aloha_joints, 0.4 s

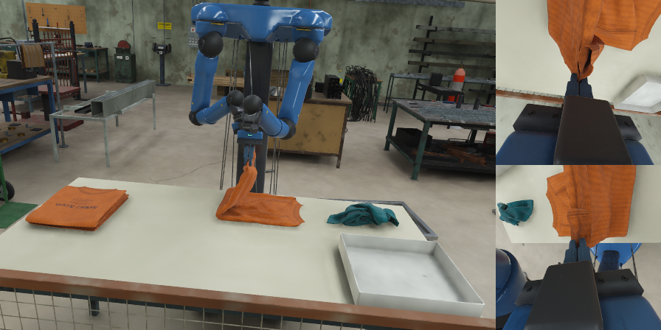R joints -44 -20 142 5 -97 46, 279 4 250, 25 36 -90, 4 -93 -36, 6. L joints -30 14 110 -8 -112 -153, 488 11 254, 25 0 -97, 0 100 0, 7. Torso joints 801. Base. Camera 1822 80 736, -94 -5 -35, -7 100 6
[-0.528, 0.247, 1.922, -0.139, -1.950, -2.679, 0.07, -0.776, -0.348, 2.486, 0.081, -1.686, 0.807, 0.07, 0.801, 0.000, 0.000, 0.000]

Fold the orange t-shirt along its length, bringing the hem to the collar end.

[-0.512, 0.236, 1.925, -0.122, -1.939, -2.675, 0.05, -0.781, -0.340, 2.470, 0.087, -1.680, 0.816, 0.04, 0.801, 0.000, 0.000, 0.000]
